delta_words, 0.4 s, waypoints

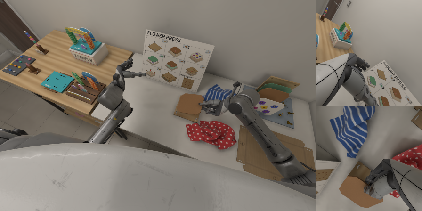R 247 645 349, -85 41 35, 39 91 -12, 0, tips 17 42 134, 25 57 136, 7 57 135, -11 47 60. L -109 487 484, 76 23 61, 64 -10 -76, 104, tips 9 10 133, 25 -112 135, 6 -113 135, -11 -113 131. Base. Camera 736, 0 88 47, 100 0 0

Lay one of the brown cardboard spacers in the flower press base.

R right 1 down 34 near 1 tipaway 1 tipleft 2 open 1t500505498i500496499m500498499r500499500 L right 0 tipaway 0 B500500500
